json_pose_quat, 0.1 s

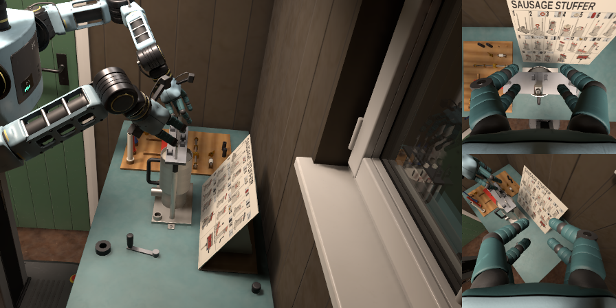R 534 -291 1325, 46 54 -71, 76 -64 0, 28, tips 19 -22 131, 19 22 131, -19 22 131, -19 -23 131. L 560 70 1162, 49 3 -87, 1 -100 -2, 62, tips 19 40 131, 19 -38 131, -19 -40 131, -19 40 131. Base. Camera 571 -1144 1870, 11 82 -57, 99 -4 13
{"right": {"position": [0.534, -0.291, 1.325], "rotation": [0.160, -0.838, -0.390, -0.346], "gripper": 0.028, "thumb": [0.019, -0.022, 0.131], "index": [0.019, 0.022, 0.131], "middle": [-0.019, 0.022, 0.131], "ring": [-0.019, -0.023, 0.131]}, "left": {"position": [0.560, 0.070, 1.162], "rotation": [0.014, -0.967, -0.004, -0.256], "gripper": 0.062, "thumb": [0.019, 0.040, 0.131], "index": [0.019, -0.038, 0.131], "middle": [-0.019, -0.040, 0.131], "ring": [-0.019, 0.040, 0.131]}, "base": [0.000, 0.000, 0.000]}

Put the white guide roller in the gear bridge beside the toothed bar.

{"right": {"rotation": [0.159, -0.838, -0.390, -0.346], "gripper": 0.029, "middle": [-0.019, 0.023, 0.131]}, "left": {"gripper": 0.066, "thumb": [0.019, 0.041, 0.131], "index": [0.019, -0.041, 0.131], "middle": [-0.019, -0.041, 0.132], "ring": [-0.019, 0.041, 0.131]}}
